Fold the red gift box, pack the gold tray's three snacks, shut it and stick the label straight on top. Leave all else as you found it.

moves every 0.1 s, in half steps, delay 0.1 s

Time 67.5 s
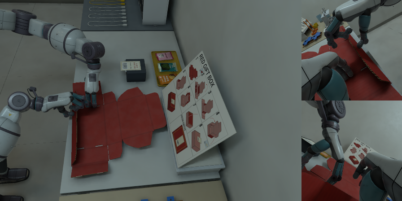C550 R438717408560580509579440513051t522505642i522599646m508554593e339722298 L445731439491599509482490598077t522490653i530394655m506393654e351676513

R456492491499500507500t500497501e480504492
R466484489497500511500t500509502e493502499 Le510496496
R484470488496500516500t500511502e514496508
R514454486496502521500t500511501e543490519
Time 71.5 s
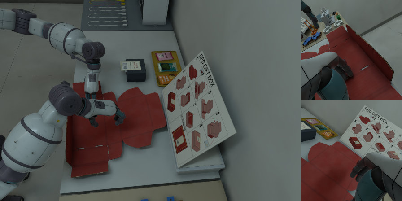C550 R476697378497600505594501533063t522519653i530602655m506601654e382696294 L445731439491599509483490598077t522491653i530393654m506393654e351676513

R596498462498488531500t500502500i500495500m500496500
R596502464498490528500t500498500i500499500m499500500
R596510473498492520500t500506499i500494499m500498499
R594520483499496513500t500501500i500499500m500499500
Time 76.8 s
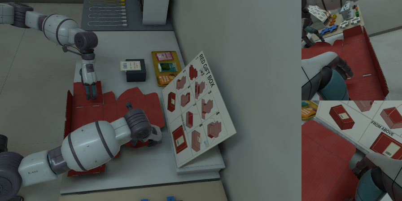C550 R513722371467594504591530529052t522522653i530594654m506594654e406679313 L437721444479598498446490583077t522491653i530394654m506393654e339672527

R500492500501492501500 L463494515487446513500
R499494496500492500500 L465500505487446513500
R500492497500492500500 L466502498489444512500e440486528
R500494497500492500500 L465506494489444512500
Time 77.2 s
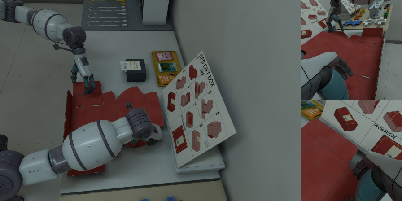C550 R513720371466594502589531535052t522522653i530594654m506594654e406678313 L430719446474595481420490559077t522491653i530394654m506393654e328671532

R500494500500492500500 L466506492489446512500
R499494499500492500500 L470524491490452510500
R500492497500492500500 L479548493493464507500
R500494497500492500500 L484562496494478506500
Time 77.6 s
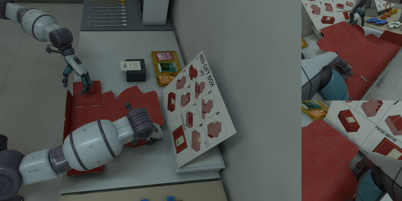C550 R513718371466594500586531541052t522522653i530594654m506594654e407676313 L423723444478590463403485521077t522491653i530394654m506393654e314670536

R500494500500492500500 L494554497497490503500
R493480499500492500500 L500536500
R479458496 L496526501m499497502
R469444495 Lm498494503
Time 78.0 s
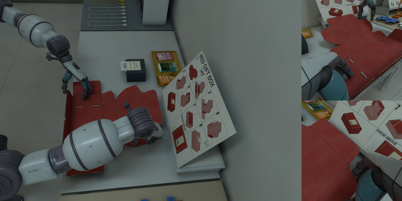C550 R512716370467594498584531545053t522522653i530594654m506594654e407675312 L422730443481589459402486514075t522491653i530394654m508398652e312673535

R466438495
R462438494 Lm497493504
R452436492e491504463 Lm496492504
R439438488e485508458 Lm496491505
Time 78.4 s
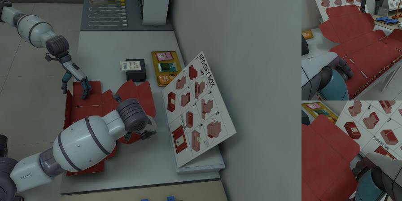C550 R503701368467595498584530545053t522522653i530595655m506594654e404678304 L422730443483590459402488514075t522491653i530394654m508397652e311673535

R432444487i501499500e481512459 Lm495490505
R428452486500492503500i501498500
R426460484501480504500 L496524501500500508500m495489504
R425470480501464504500 Lm495488503
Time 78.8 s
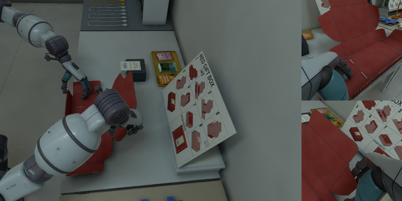C550 R489690365468595497583529547053t522522653i530595655m506594654e401680296 L422730443483590459402488514075t522491653i530394654m507397654e311673535

R423478479499450504500i500497500e486478431 Lm495487503
R423494479499442504500e490456410 Lm495486503
R425508477501440504500i499497500e483470425 Lm495485503
R433530480504440507500 L499526501
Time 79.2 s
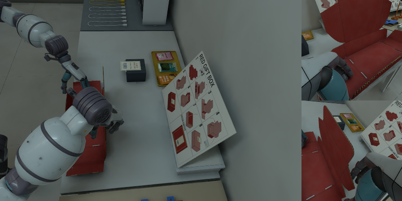C550 R469686359472595484558530575052t522522653i530594655m506594654e396676278 L422729443484590459402489514075t522491653i530394654m506397654e311673535

R449550487506442508500 Lm495484503
R470568493509442511500
R492578503509444514500 Lm495483503
R510584518506446517500i500501500e526488528 Lm495482503
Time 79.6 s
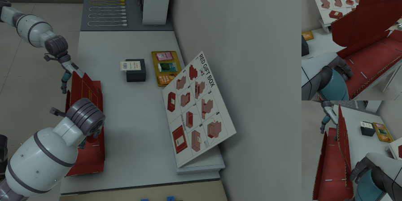C550 R459697356477594477518528594051t522522653i529592655m506594654e392679277 L422729443484590459402489514075t522491653i530394654m506396654e311673535

R526586536505446518500e546478553
R538582545505460518500i501502500 Lm496481503
R539580552500482517500i501503500 Lm496480503
R530566540499496507500
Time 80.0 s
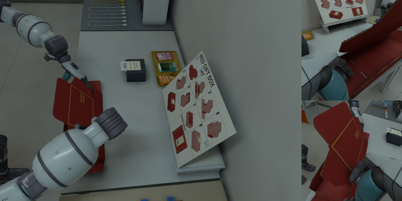C550 R463712362474592472484525596051t522522653i529592654m506594654e399677287 L422729443484590460402489514075t522491653i530394654m506396654e311673535

R513550521500500494500i500503500 Lm496479503
R497542506501500490500i500504500 Lm495478503
R493534499
R494530497i500506501 Lm495477502
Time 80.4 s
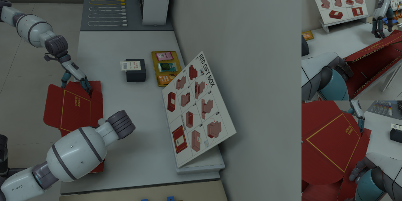C550 R466723368474593472482523596050t522522653i530590653m506594654e400679294 L422729443484590460402489514076t522491653i530394654m506395655e311673535

Ri500508502
Ri500510503
Ri501512503 Lm495477501
Ri501513503
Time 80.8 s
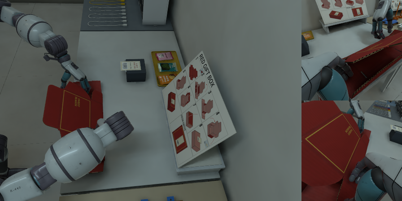C550 R466723369474593474482522596049t522522653i529588653m506594654e400680294 L421729443484590459402489514076t522491653i530394654m506395655e311673535

R497526494493500499500i501515503 Lm495476501
Ri501516503
Ri501517503 Lm495476501
Ri501518502 Lm495476501
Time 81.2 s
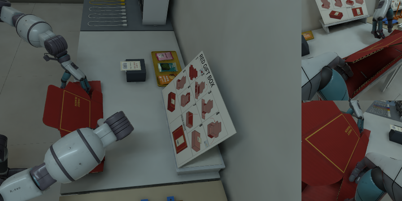C550 R466723368474593474483523596050t522522653i529589654m506594654e400680294 L421729443484590459402489514076t522491653i530394654m506395654e311673535

Ri501519502 Lm495475501
Ri502519502
Ri502520502
Ri502521501 Lm495475501
Ri501522501
Ri501523501 Lm495474501
Ri501523501
Ri502524501
hold
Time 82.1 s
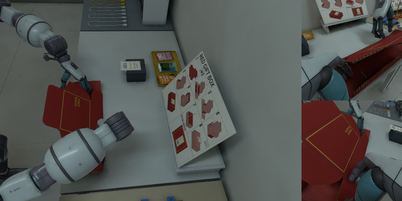C550 R466723368474593474483523596051t522522653i530591654m506594654e400680293 L421729443484590460402489514077t522491653i530394654m506394654e311673535

Ri502525501 Lm495474501
Ri501526500
hold
Ri501527500
Ri502526500 Lm495473500
Ri502526500
hold
hold
Lm495474501
hold
hold
Ri503526500
Lm496474501
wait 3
Lm496475501
R496526501
R507510504496498499500
R523488508496498496500i501514499
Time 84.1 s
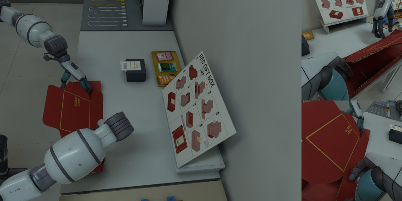C550 R466724368474593473483523596060t522522653i531609655m506594654e400680294 L422729443484590460402489514079t522491653i530394654m506390654e311673535

R537474508i500503500 Lm496479501
R543482508i499495501 Lm496479502
R547496509499500504500i499490501 Lm496480502
R550504509497500509500i499488501 Lm496481502
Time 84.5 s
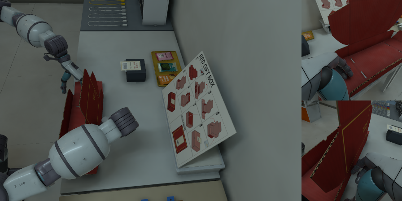C550 R473719369476593472482525595063t522522653i531615655m506594654e406674300 L422729443484590460402489514079t522491653i530394654m506390654e311673535

R548510508499500513500i499484500
R543514505499500516500i499486499 Lm495482502
R534518499497500517500
R527518498496500516500i500496499 Lm495482502
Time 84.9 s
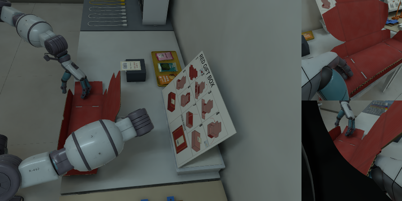C550 R482720370466589471480523595054t522522653i530597655m506594654e413667313 L422729443484590460402489514078t522491653i530394654m506391654e311673535

R523516500496500513500 Lm495483502
R521512495499504510500
R523502464504524504500
R524492432508544500500 Lm496483502
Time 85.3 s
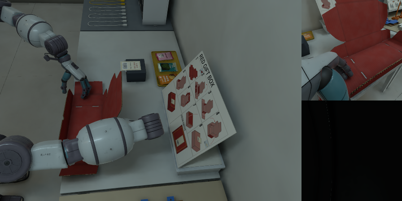C550 R485722370457586471479522595052t522522653i530594654m506594654e416662321 L422729443484590460402489514078t522491653i530394654m506391654e311673535

R516488418507556496500 Lm495484502
R504490426504558496500e443550367
R495494436503558497500e434548375
R492494445504560499500 Lm496484502
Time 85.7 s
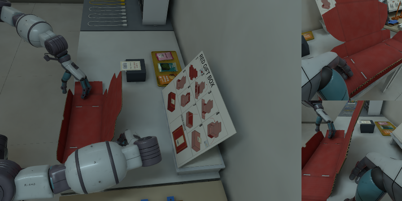C550 R488719355452587492516518597052t522522653i530594654m506594654e409669299 L422729443484590460402489514078t522491653i530394654m505392654e311673535

R488500452504560499500 Lm496485502
R485506458504558501500
R484510468507558504500 Lm496485503
R484514476509558506500 Lm496486503
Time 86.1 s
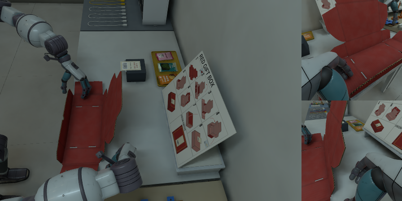C550 R485717345455587518561515578052t522522653i530594654m506594654e389681274 L422729443484590459402489514078t522491653i530394654m506392654e311673535

R481520488509558506500
R483524497510556507500
R485528505511556505500 Lm496486502
R487528510513552504500
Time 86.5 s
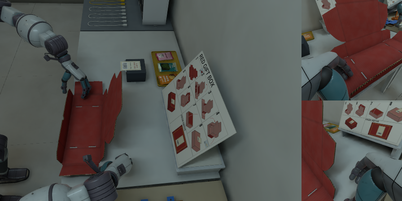C550 R482720343462584539585515551052t522522653i530594654m506594654e377687266 L422729443484590459402489514078t522491653i530394654m506392655e311673535

R493520510509532503500
Lm496487502
R504506504500502500500
hold
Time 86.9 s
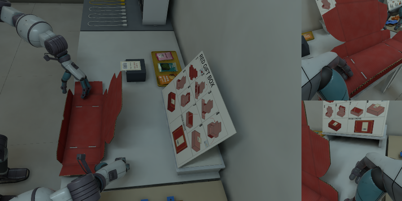C550 R480723345472581552595514529052t522522653i530594654m506594654e367692262 L422729443484590459402489514078t522491653i530394654m506392655e311673535

hold
Lm496487502
hold
R504504501 Lm496488502
R507506501
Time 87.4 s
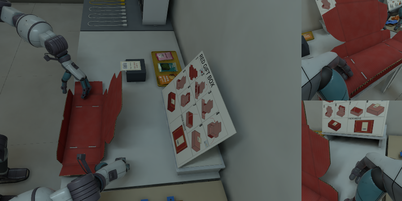C550 R480723345473581552595514528052t522522653i530594654m506594654e367692262 L422729443484590460402489514077t522491653i530394654m506392655e311673535

hold
hold
hold
R511504500 L506526500
R521504498 L517526497
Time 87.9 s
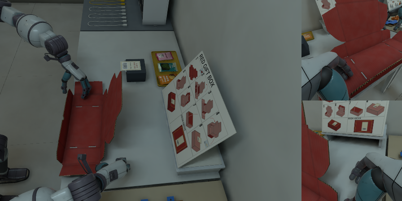C550 R481723345473581552595514528052t522522653i530594654m506594654e368692263 L422729443484590460402489514077t522491653i530394654m506393655e311673535

R534504494 L532522492m497487502
R545504491 L545520491
R552504489 L554520488m497481502
R554504491 L555520486m497480502
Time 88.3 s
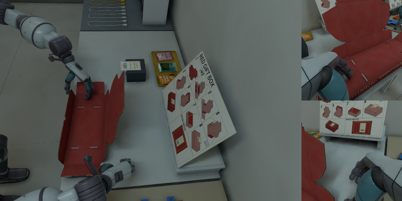C550 R488723343472581552595514529052t522522653i530594654m506594654e374691267 L429729442483590459402487514074t522491653i530394654m505398654e319677531

R547504492 L548520488m497479502
R538504492 L539520491m498478502
R527504495 L527524492m498477502
R517504497 L515528495
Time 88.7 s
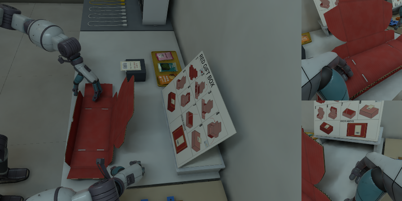C550 R496723342472580552595514529052t522522653i530594654m506594654e379689271 L438729440482590459402487514075t522491653i530394654m505397654e325680527

R510504498 L508528497m498477501
Lm497476501
Lm497475502
Lm497473502
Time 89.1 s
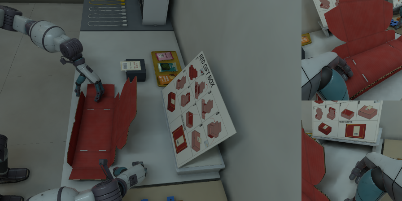C550 R498723341472581552595514529052t522522653i530594654m506594654e380688272 L440730439483590460402487514075t522491653i530394654m506397653e326681526

Lm497472502
hold
Lm497471502
R506506500 Lm497473501
hold
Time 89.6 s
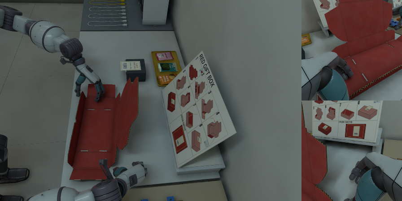C550 R498723341473581552595514528052t522522653i530594654m506594654e380688272 L440729439483590460402488514077t522491653i530394654m506394654e326681526

hold
R479504493499508501500t500501500i500499500m500498500
R455506487499516501500t500504500i500495500m500495500 Lm496475502
R443508481500520500500t500508500i500492500m500492500
R447506488501518501500t500510500i500490500m500490500e436512452
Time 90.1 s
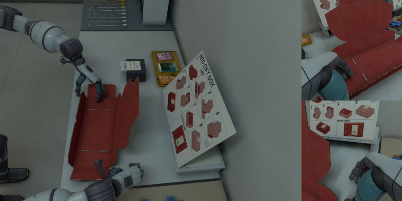C550 R492724339477581554597514521047t522524653i530591654m506591654e370691264 L440729440484590459402488514077t522491653i530394654m507392654e326681526

R469514512501510501500t500510500i500494500m500495500e466508478 L501528499
R495522537t500503500i500496500m500495500 Lm496478501
R506524548t500502500i500496500m500497500 Lm496479501
R504522545i500499500m500499500
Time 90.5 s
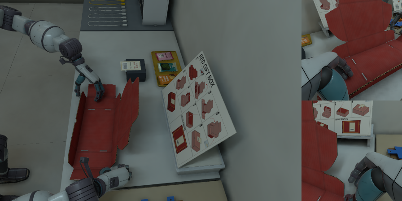C550 R485725341481581556598514514030t522533653i530584654m506584654e366693262 L440729439484590460402488513078t522491653i530394654m506391654e326681526

R485518527t501511498i500493499m500497499 Lm495479502
R469512509499498499500t500501500i500499500m500499500
R469504498498488490500t500505499i500496499m500497499 Lm495479502
R476502496498474479500t500511497i500492498m500495499
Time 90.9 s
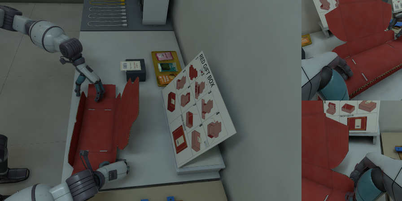C550 R481728347481581555598512516022t522538652i530579654m506580654e362695262 L440729439484590459402489514078t522491653i530394654m506392654e326681526

R482502499498468476500t499498501i500501501m500500501 Lm496480502
R480502500497468475500i500504501m500502501
R483500500497464472500i500506501
R486500503497460469500i500503501
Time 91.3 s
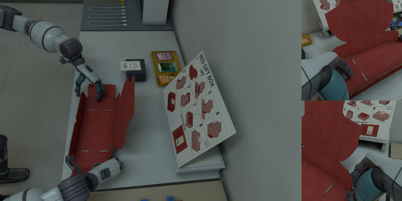C550 R476728346485586549594496535020t521539653i530579655m506579654e359695259 L440729439484590459402489514077t522491653i530394654m506392654e326681526

R487500504495460468500i500501500 Lm496480502
R487502504494460466500
R492502506495458468500i500499500
R496502507497458469500i500498500
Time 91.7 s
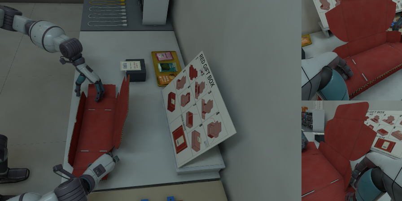C550 R473727347494591542575476562026t521536653i530584655m506581655e357694257 L440729439484590459402489514077t522491653i530394654m506392654e326681526

R499504507497456469500i500497500 Lm496481502
R499506507498456468500i500497499
R499504504498456468500
R497504506495458470500
